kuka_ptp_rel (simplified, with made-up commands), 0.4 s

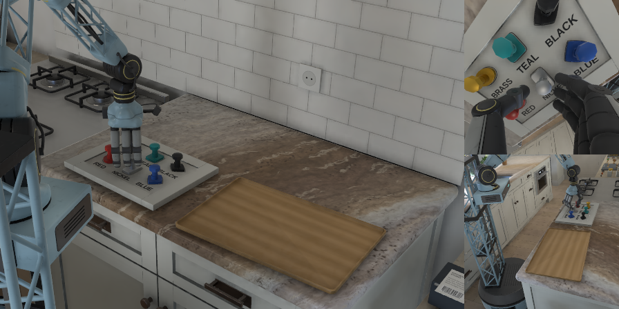R joints -29 50 -32 106 42 37 129, 704 56 985, 0 -1 -100, -92 -38 1, 47, tips 0 -35 175, 30 33 178, 0 34 178, -30 36 178. Torso joints 679. Camera -863 -718 1913, 85 25 -47, 29 -96 2

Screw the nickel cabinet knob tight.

PTP_REL {A1 -1.95, A2 -3.33, A3 -2.75, A4 0.25, A5 -2.54, A6 3.34, A7 1.96}
GRIP(44.4)
SET_middle({middle_x 0.0, middle_y -1.0, middle_z 0.0})
SET_ring({ring_x 0.0, ring_y -2.4, ring_z 0.0})
